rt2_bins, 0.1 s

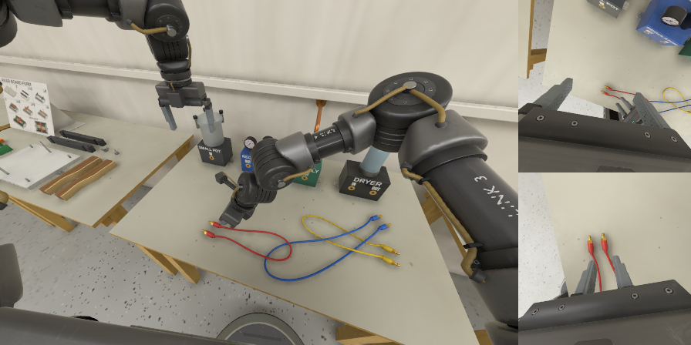R 416 145 951, 13 48 -87, 97 -26 0, 30. L 576 262 1169, 0 0 -100, 0 -100 0, 110. Base. Camera 132 10 1432, 71 8 -70, 11 -99 0

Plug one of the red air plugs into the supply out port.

0 129 130 126 129 128 125 186 128 128 128 128 128 128 0 128 128 128
